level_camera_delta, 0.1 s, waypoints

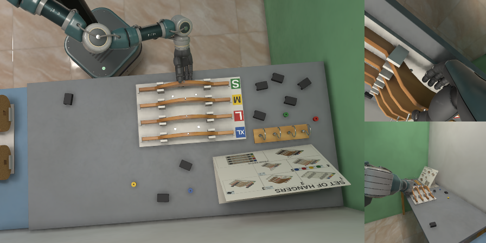R -15 1260 333, 5 5 -100, 1 100 5, 57, tips 15 10 124, 21 82 125, 4 82 125, -12 82 122, -27 83 110. Base. Camera 2119, 0 99 13, 100 1 0

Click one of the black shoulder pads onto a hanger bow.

R500500500500500500498t500502501i500499500m500500500r500501500l500501500 B501500500
